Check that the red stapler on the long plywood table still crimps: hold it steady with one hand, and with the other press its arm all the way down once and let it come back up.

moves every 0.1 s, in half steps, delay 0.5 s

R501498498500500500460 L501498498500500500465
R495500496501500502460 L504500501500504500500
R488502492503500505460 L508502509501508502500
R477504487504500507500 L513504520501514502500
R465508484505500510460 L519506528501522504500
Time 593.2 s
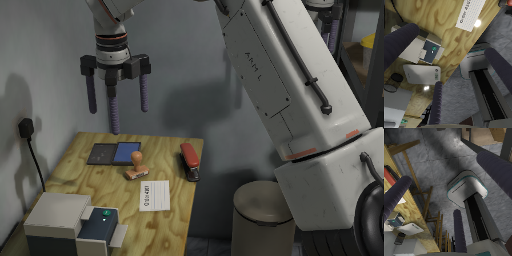C530 R579617544500600500585500553116e627519464 L457628480500600500585500553116e506527401

R455514483507500512460 L522510538503528505500
R448518479508500515460 L525514543505534506500
R446518478510502517465 L527516545504536507500
R446518476511500518500 L527518545502534507500
R446522476511500518500 L528518546503534505500
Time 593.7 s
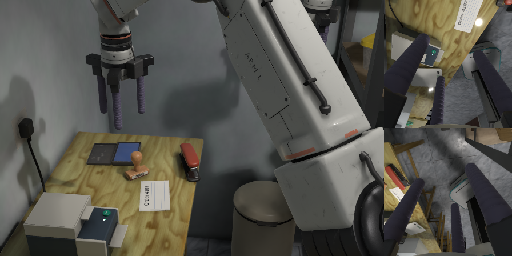C530 R574618542495600503585503553060e627518462 L460629484498600500590502544081e506529403

R446524478509500519500 L527518545505536506500
R446524478509500519500 L527520545504536507500
R448524479510500517500 L527522545504536507500
R450526479510500517500 L527522545505534506500
R448526479510500517500 L525522543505534506500
